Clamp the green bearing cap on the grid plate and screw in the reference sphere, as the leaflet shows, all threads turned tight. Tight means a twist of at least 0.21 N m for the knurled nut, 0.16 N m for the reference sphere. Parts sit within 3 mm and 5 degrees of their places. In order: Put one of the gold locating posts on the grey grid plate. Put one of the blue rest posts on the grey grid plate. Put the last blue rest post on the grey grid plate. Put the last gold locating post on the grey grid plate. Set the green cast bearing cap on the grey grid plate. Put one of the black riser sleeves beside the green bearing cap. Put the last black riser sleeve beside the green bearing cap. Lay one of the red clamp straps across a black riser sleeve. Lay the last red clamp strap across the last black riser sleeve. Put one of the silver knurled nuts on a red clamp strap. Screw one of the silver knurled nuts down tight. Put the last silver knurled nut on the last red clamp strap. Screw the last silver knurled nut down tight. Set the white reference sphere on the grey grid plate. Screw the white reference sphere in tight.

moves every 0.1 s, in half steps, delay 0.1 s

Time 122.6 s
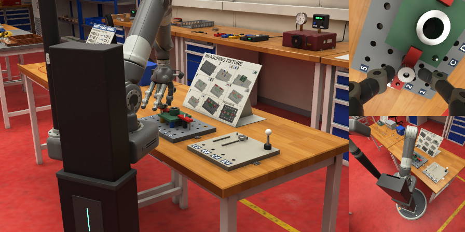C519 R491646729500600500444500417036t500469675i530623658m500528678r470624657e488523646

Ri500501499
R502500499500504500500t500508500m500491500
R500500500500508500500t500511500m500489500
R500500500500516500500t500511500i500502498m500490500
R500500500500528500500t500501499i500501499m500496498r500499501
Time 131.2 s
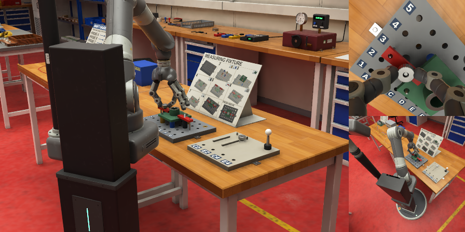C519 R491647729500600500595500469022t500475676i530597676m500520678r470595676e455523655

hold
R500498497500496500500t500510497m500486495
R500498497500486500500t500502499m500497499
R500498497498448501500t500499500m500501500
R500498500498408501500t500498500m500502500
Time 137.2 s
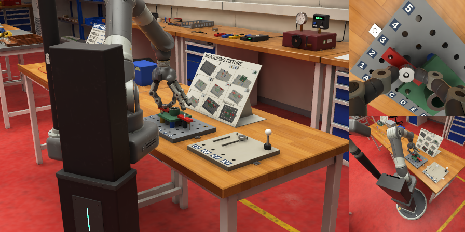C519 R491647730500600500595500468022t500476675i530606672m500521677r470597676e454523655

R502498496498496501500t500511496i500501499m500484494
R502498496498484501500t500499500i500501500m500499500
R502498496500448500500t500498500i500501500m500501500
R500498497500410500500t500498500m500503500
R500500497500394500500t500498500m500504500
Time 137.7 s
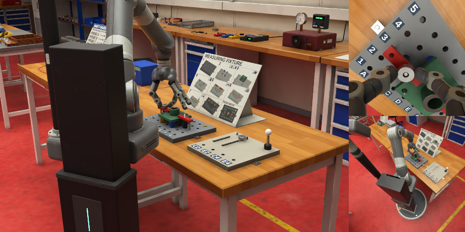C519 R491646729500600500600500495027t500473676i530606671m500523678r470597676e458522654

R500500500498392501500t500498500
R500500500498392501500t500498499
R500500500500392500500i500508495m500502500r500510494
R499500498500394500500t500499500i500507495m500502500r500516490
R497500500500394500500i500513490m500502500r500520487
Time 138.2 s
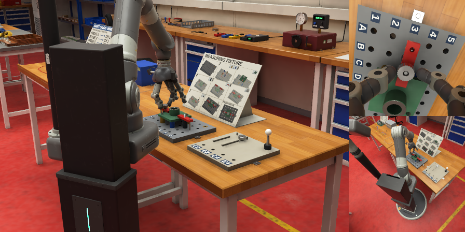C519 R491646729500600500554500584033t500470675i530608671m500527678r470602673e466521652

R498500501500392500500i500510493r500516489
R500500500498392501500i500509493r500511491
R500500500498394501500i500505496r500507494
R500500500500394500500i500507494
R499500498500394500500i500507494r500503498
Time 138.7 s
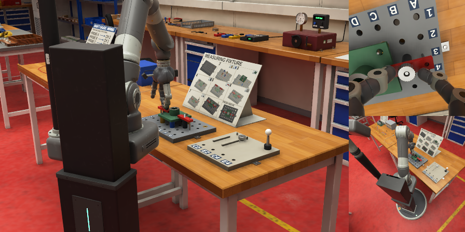C519 R491646730500600500455500589035t500470676i530618663m500528678r470623658e474521650

R499500498500394500500
R500500500500394500500
R500500500500394500500
R500500497498408501500
R500500497498450501500
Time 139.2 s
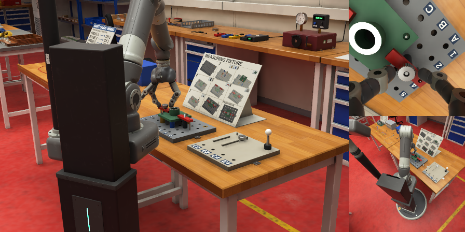C519 R490646729500600500402500517035t500470676i530624658m500528678r470625657e479522648

R500500500500486500500
hold
hold
R500498500500506500500t500506500m500494500
R500498500500510500500m500495500
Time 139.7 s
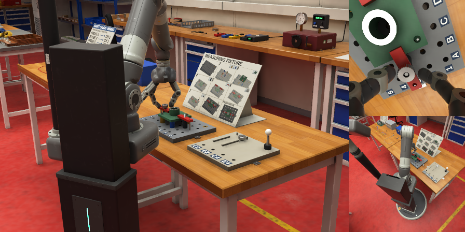C519 R490647729500600500400500495035t500470676i530624657m500528678r470625657e481522648

R500500500500520500500t500506498i500499501m500491497r500498501
R500500500500536500500t500513495i500496504m500480492r500495504
R500500500500566500500t500520492i500492507m500470487r500493506
R501500502500592500500t500521492i500492507m500468486r500492506
R501498502500602500500i500492506r500492506
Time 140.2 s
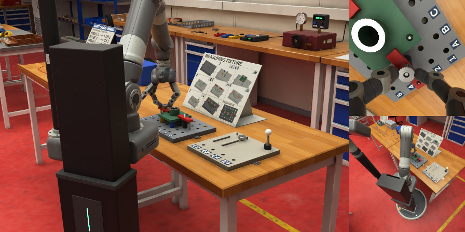C519 R490647729500600500407500536022t500476675i530619662m500521676r470619662e478522649

R501498502502596499500t500522492i500492506r500492506
R501498502502558499500i500493505r500492505
R501498502500520500500i500493504r500492505
Ri500496502m500468485r500492505
Rt500521491i500496502r500492505
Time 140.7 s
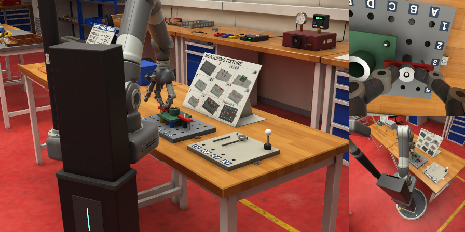C519 R490647729500600500441500581022t500476675i530608670m500521677r470607670e474521650

R501498502500504500500i500494503r500492504
R501498502500532500500i500493504r500495502
R503498500500564500500
R503498500502578499500i500495502r500497501
R503498500500576497500
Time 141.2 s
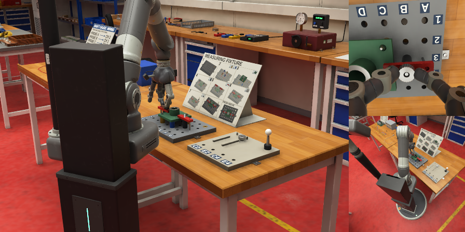C519 R490647729500600500470500595022t500476675i530600675m500521677r470598675e472521650

R503498500500548500500
Ri500498501
hold
hold
R503498500499544498500
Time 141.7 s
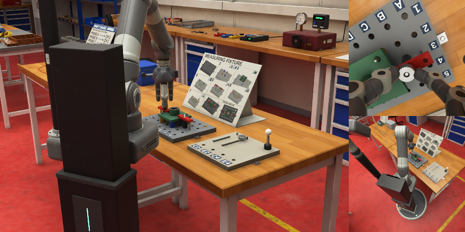C519 R490647729500600500499500600021t500476675i530595676m500521677r470595676e470521651

R503498500500582500500
R503498500500560500500
R503498500500522500500
hold
hold
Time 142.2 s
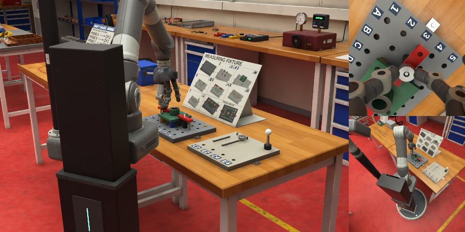C519 R491647730500600500538500592021t500476675i530595676m500521677r470595676e467521652

R502498499500528500500
R502498499500556500500
R502498499500564500500
R502498499499560498500
R500498500499538498500
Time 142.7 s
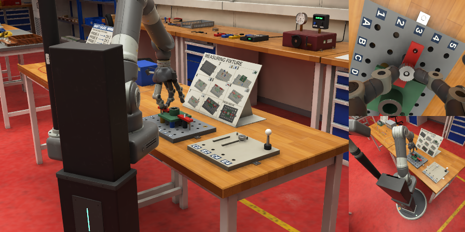C519 R491647729500600500570500571021t500476675i530595676m500521677r470595676e464521653

R501498502500514500500
hold
hold
R500498500500520500500
R500498500500538500500
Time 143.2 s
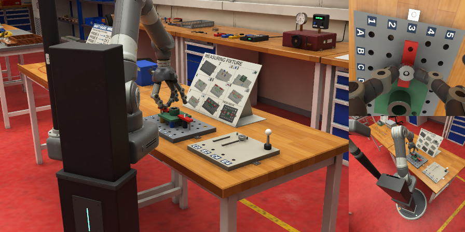C519 R491647729500600500578500563021t500476675i530595676m500521677r470595676e464521653

R500498500500528500500
hold
R501498502500504500500
hold
Rt500517493m500476490
Rt500506498m500492497
R500496500t500499500m500501500
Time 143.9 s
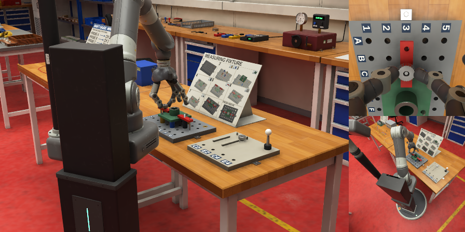C519 R491646729500600500587500549023t500475675i530595676m500521677r470595676e462522653

R500488500t500498500m500502500
R502480499t500498500m500503500
R505472496t500497500m500503500
R511470488500498500500t500489500i500515492m500512501r500514493
R532476470500492500500t500489500i500517491m500512501r500520489
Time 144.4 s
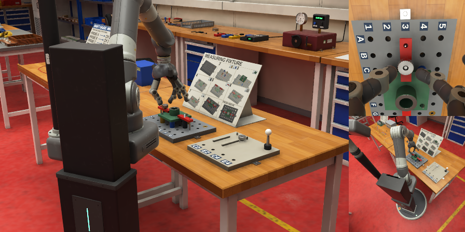C519 R492641728500600500587500549034t500470676i530598675m500527677r470598675e462519650

R553484449498484501500i500520487r500519488
R575488430498474501500i500515489r500514489
R586492419500468500500i500512491m500502500r500511492
R589496413500464500500i500508494r500508494
R590498412499464498500
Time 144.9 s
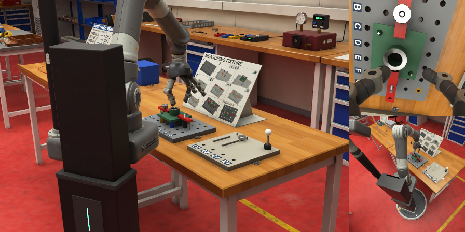C519 R512638709500600501572500569052t500461675i530623658m500536678r470623658e470514638

R592500413497464500500i500501499r500501499
R592502413498462501500
R592504413500462500500r500501499
R592506413499464498500i500502498
R590508415499464498500r500504496
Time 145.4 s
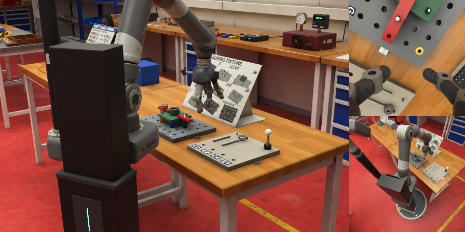C519 R538639685500600500543500590052t500461675i530622659m500536678r470623659e479512630

R590510415499464498500i500503497r500503497
R592514413499464498500e539510493
R590518415499464498500
R579526424500470500500
R567530437500478500500
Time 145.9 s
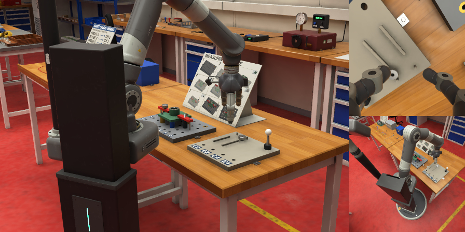C519 R562643662500600500511500599052t500461675i530622659m500536678r470623659e491515626

R544528459499488498500
R520524480499496498500
R505514493
R502504499
hold
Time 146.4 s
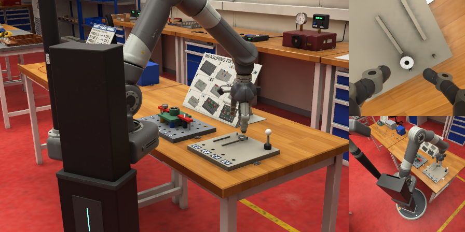C519 R568649656500600500505500600052t500461675i530622659m500536678r470623659e497518627

hold
R498518501t500504500i500502498m500496500r500502498
R500534500m500495500
R500542500t500504500
R500540500t500504500i500503497m500495500
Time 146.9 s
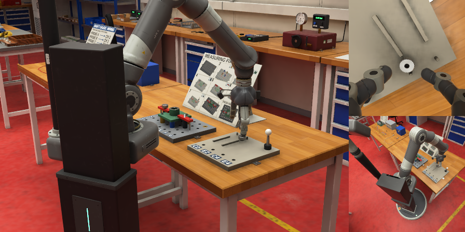C519 R568655656500600500505500600045t500465676i530621660m500532678r470622660e499520629

R498532501t500504500m500495500
R500520500t500504500
R499510498t500504500m500496500
Rt500504500m500496500
Rt500504500m500496500
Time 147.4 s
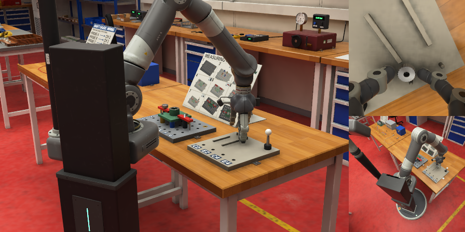C519 R568660656500600500505500600033t500470675i530621661m500526678r470622660e502522630

Rt500504500m500496500
Rt500504500m500496500
R500498500t500504500m500501500
R500492500t500502500m500495499
R500482500t500507498i500501499m500486495r500499500
R495462504t500512496i500497503m500477491r500496503
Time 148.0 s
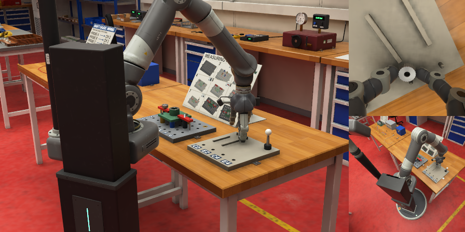C519 R568659656500600500505500600026t500474676i530620661m500524678r470621660e501521629

R485444510t500514495i500493505m500477491r500493505
R459434530t500515494i500493506r500495504
R431436549500502500500i500492506r500497502
R412448563500504500500t500515495i500492505m500478492r500499501
R400464570498504501500
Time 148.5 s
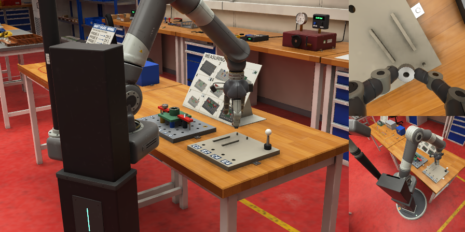C519 R559645662501600500506500600023t500475675i530612667m500521677r470610669e490515626

R396476576498504501500r500497502
R395482577498504501500i500495503m500477491r500498501
R394490576501504502500i500493504
R395496574501504502500i500494503r500498501
R406504565498504501500r500496502
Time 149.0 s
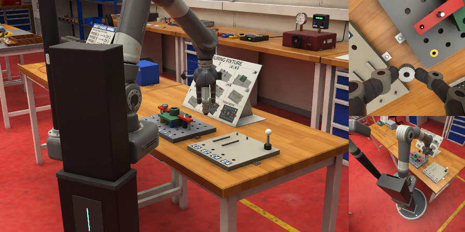C519 R531638683501600500510500600023t500475675i530602673m500521678r470607671e475510625

R422508557i500498501
R448512537501502502500i500497501r500496502
R470512520r500496502
R488508508
R497502503i500498501r500496502
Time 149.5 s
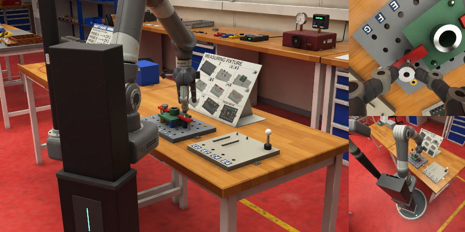C519 R512641696501600499513501599023t500475675i530596676m500521678r470601674e471511630

hold
hold
R503502500r500497501
R501506502
R500512500
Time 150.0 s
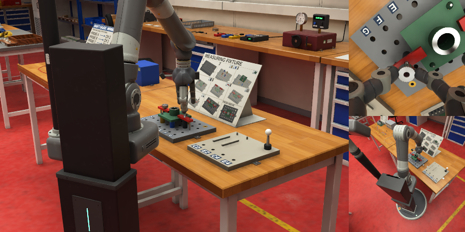C519 R512641696500600500513500599023t500475675i530594677m500521678r470597676e471511630

R500518500r500498500
R500520500
R500516500
R500508500
hold
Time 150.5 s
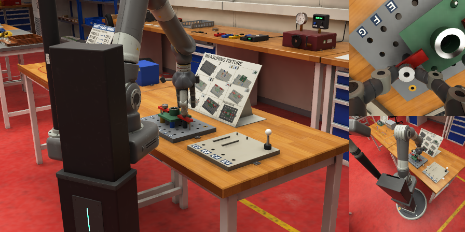C519 R512646696500600500513500599023t500475675i530594677m500521678r470594676e473512633

hold
R502500499500544500500
R502500499500588500500
R502500499500604500500
R502500499500604500500t500514495m500479491
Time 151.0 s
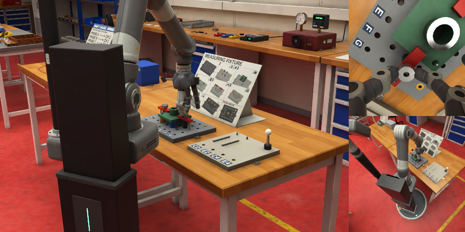C519 R512646696500600500553500585023t500475675i530594677m500521678r470594676e471512634

R502500499500602500500
R502500499500602500500
R502500499500604500500
R502500499500604500500
R502500499500602500500
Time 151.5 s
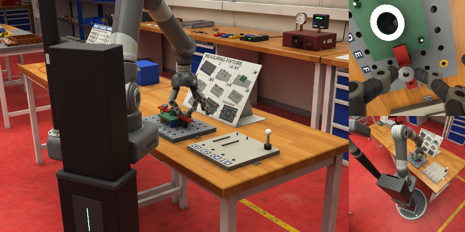C519 R512646696500600500599500511023t500475675i530594677m500521677r470594676e467512636

R502500499500602500500
R502498499500604500500e473504515
R500498497500604500500
R500500500500604500500
R500500500500604500500
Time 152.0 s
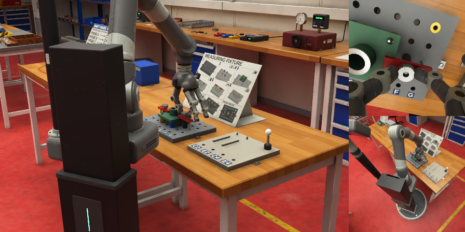C519 R512646695500600500563500422023t500475675i530594677m500521677r470594676e461513639

R500498500499602498500
R500498500499602498500
R500500500500602500500
R502500499500596500500
R502498499500558500500
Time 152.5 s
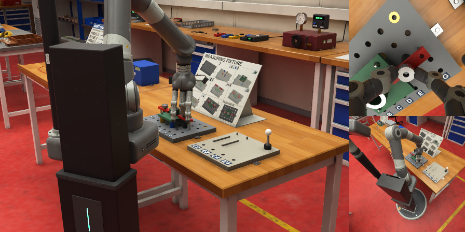C519 R512646695500600500469500405023t500475675i530594677m500521677r470594676e454515644

R502498499500520500500
hold
hold
R502500499499494498500t500511497m500485495
R502500499500484500500t500504499m500495499
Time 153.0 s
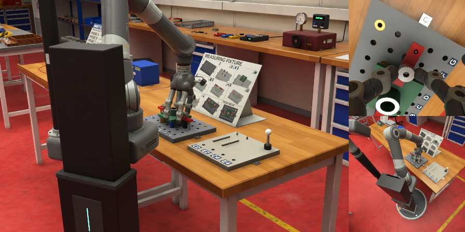C519 R512646695500600500445500416023t500475675i530594677m500521677r470594676e451516646

R502500499500450500500t500499500m500501500
R502500499500414500500t500498500m500502500
R502500499500400500500t500496500m500503500
R500500500500398500500t500496500m500503500
R500498500500398500500i500504498m500504500r500504498
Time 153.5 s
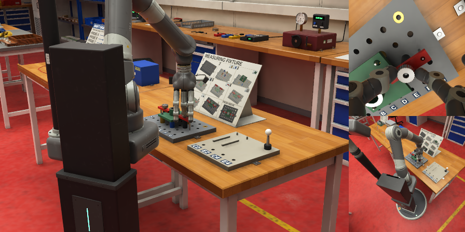C519 R512646695500600500508500400030t500471676i530594677m500524678r470594676e458514641

R500498500500398500500i500506497r500506498
R500500500500398500500i500516491r500517491
R500500500500398500500i500517490m500501500r500519489
R500500500500398500500i500516490m500501500r500519488
R501500502500398500500i500514490r500514490
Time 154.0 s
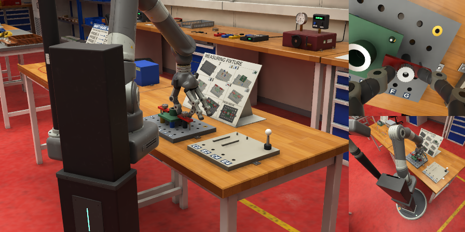C519 R512646695501600500588499452035t500469676i530611668m500527678r470612666e464513637

R501500502498398501500i500511492m500501500
R500500500498398501500i500507494r500503497
R500500500500398500500r500503497
R500498500500398500500i500502498r500504496
R498498501500398500500i500504496
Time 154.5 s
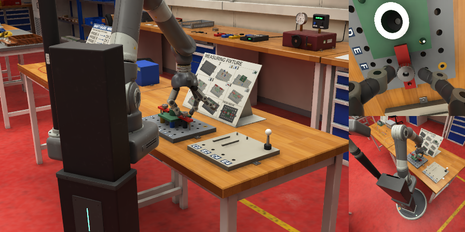C519 R512646696501600500588499548036t500469676i530621660m500528678r470621660e469512634

R498500501500400500500
R500500500498400501500
R500500500498406501500i500505496
R500500500500442500500
R500500500500480500500i500503497
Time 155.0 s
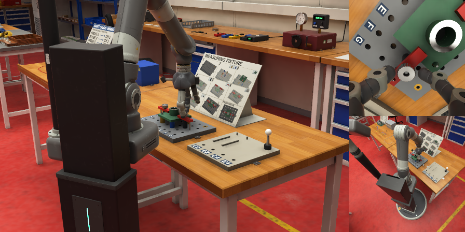C519 R512646696500600500521500598036t500469676i530622659m500528678r470621660e472512633

hold
hold
R500500500500506500500t500504500m500496500r500504497
R500500500500510500500t500512500m500488500
R500500500500520500500t500508500m500492500
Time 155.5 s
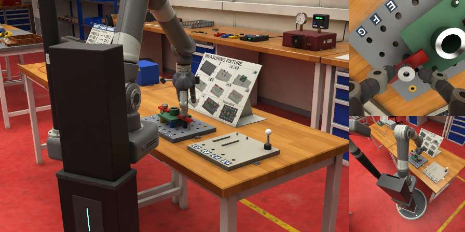C519 R512646696500600500514500599035t500470676i530625656m500528678r470622660e473512633

R500500500500536500500t500504499i500498502m500494498r500500499
R500500500500566500500t500507497i500493506m500488495r500495504
R500500500500592500500t500512495i500493506m500480491r500493506
R500498500500604500500t500513495i500492506r500492506
R502498499502606499500t500515495i500492506m500479492r500492506
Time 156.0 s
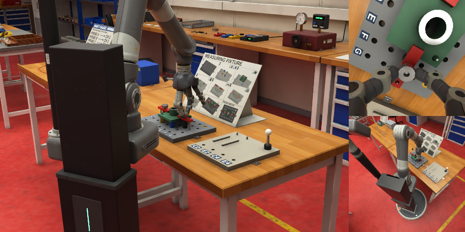C519 R512646696500600499568500574022t500476675i530619662m500521677r470619662e470512634

R502498499502604499500t500514495i500492506r500492506
R502498499500606500500i500492505r500492505
R502498499500606500500i500492505r500492505
R502498499500604500500i500492505r500492505
R502498499502604499500i500492505r500492505
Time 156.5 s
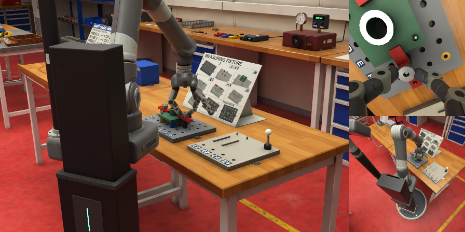C519 R512646695500600500598500481022t500476675i530607670m500521678r470607670e465513637

R502498499500606500500i500492505r500492504
R502498499500606500500
R502498499500604500500r500495502
R502498499500606500500e470506518
R502498499499608498500
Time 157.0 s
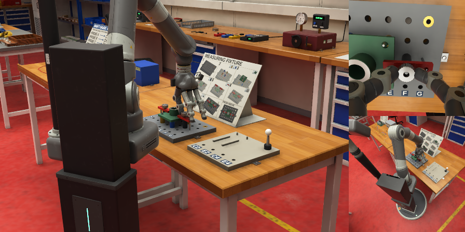C519 R512646695500600500535500406022t500475675i530598676m500521678r470597675e459514641

R502498499499610498500i500501499r500498501
R502498499500610500500
R502498499500588500500
R502498499500544500500i500498501
hold
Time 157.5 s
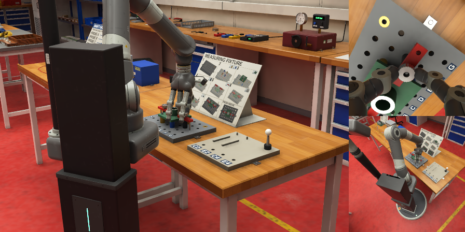C519 R512646696500600500447500415022t500476675i530599675m500521678r470595676e452516645

R503498497500500500500
hold
Rt500508497m500488496
R500498497500494500500t500501500i500501500m500499500
R500498497500472500500t500499500m500501500
R503498497500432500500t500497500m500502500
